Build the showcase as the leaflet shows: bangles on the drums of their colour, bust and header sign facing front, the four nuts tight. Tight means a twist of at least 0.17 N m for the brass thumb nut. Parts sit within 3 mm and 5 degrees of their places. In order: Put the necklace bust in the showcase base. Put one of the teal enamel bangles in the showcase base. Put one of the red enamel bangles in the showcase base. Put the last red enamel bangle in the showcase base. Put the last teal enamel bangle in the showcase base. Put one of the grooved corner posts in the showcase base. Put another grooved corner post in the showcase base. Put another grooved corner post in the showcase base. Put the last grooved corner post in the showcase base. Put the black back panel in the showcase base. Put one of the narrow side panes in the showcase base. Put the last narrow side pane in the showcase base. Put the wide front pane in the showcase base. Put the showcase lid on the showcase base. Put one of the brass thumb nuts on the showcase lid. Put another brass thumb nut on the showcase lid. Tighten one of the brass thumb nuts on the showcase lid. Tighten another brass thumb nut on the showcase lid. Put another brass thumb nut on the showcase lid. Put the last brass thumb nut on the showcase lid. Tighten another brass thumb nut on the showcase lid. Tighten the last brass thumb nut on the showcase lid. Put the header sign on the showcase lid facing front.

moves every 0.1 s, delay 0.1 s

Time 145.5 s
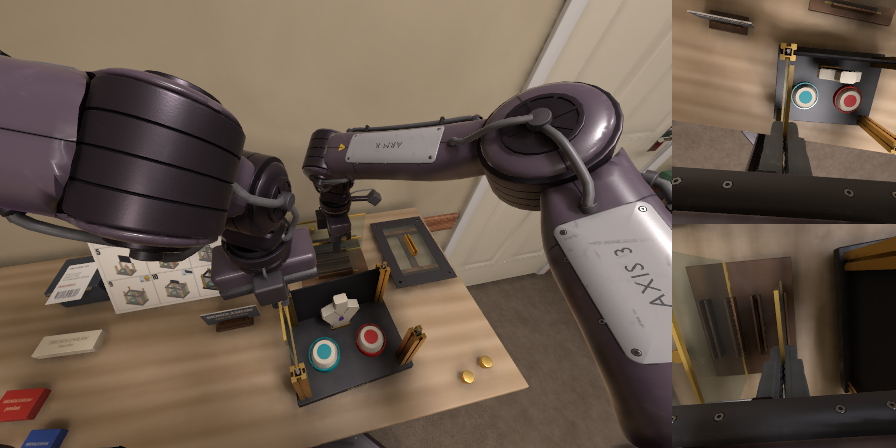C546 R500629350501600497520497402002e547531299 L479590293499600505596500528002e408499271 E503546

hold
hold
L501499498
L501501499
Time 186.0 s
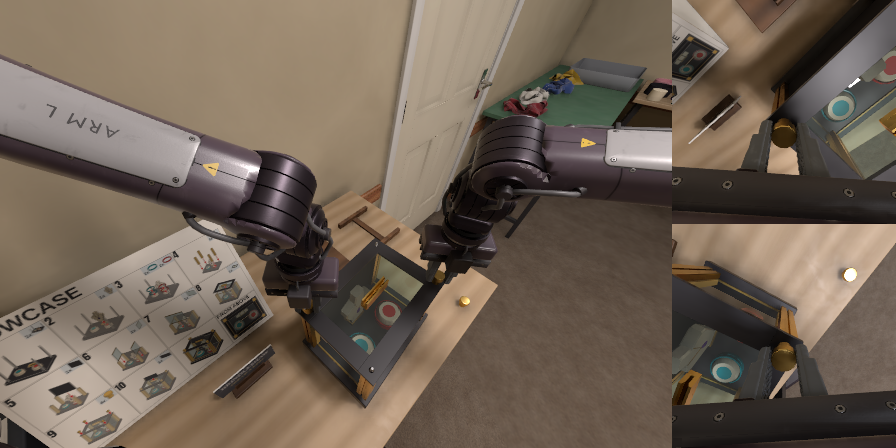C546 R551613316500600500596500473023e608524272 L486613301500600500599500485023e423504287 E503546

R500500498500559500500e499504503 L499500499500558500500e507491493
R500500498500559500500e497499502 L499500499500559500500
R500500499500558500500e495496502 L499500499500559500500
R500500499499559500500 L499500499499559500500
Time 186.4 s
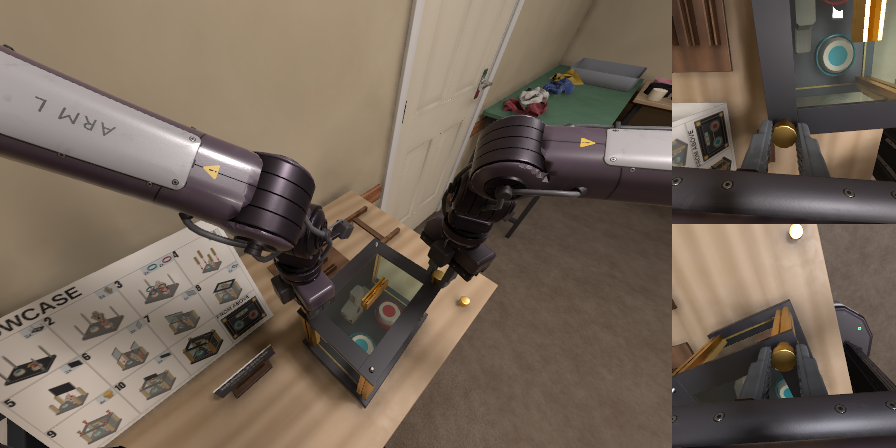C546 R551613316500600500539500408023e607523272 L486613301500600500550500413023e426500283 E503546

R500500499500559500500e500504503 L499500499499558500500e503499500
R500500499500559500500e497497501 L500500499500558500500
R500500499499559500500 L500500499500559500500e501502502
R500500499500559500500 L500500499499559500500
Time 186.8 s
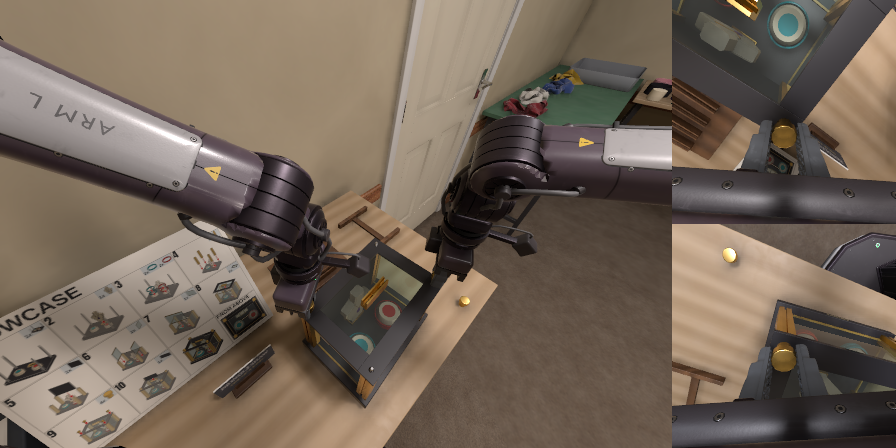C546 R551613316500600500453500412023e607523272 L486613302500600500465500406023e428497281 E503546

R500500499500559500500e501505503 L500500499499559500500
R500500499500555500510e499500502 L500500499500556500510
R500500499500540500509 L500500499500540500509
R500500499500524500500 L500500499500523500500
